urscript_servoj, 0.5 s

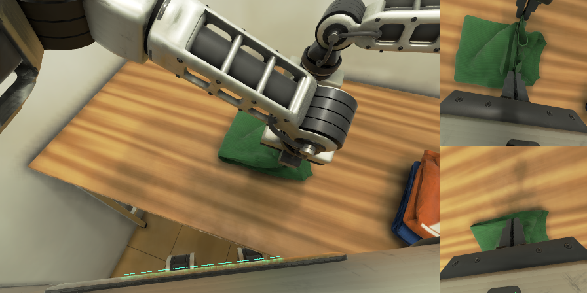R joints 95 52 -108 107 -94 72 84, 442 -227 876, 7 2 -100, -49 -87 -6, 3. L joints 100 -17 -110 97 -108 67 93, 323 -171 880, 36 -17 -92, -48 -88 -3, 4. Torso joints 390. Base. Head -6 57. Camera 109 -7 1250, 54 -5 -84, -10 -99 0
servoj([1.6539, 0.9136, -1.8778, 1.8624, -1.6379, 1.2649, 1.4704]) # right
rq_move(248) # right
servoj([1.7501, -0.3000, -1.9260, 1.7017, -1.8884, 1.1616, 1.6209]) # left
rq_move(247) # left
set_torso([0.390])
set_base([0.000, 0.000, 0.0000])
set_head([-0.1005, 1.0008])

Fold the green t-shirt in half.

servoj([1.6166, 0.9516, -1.8968, 1.8675, -1.6694, 1.2180, 1.4685]) # right
rq_move(255) # right
servoj([1.6582, -0.3324, -1.9310, 1.6462, -1.9450, 1.1822, 1.5960]) # left
rq_move(251) # left
set_torso([0.391])
set_base([0.000, 0.000, 0.0003])
set_head([-0.1020, 0.9997])
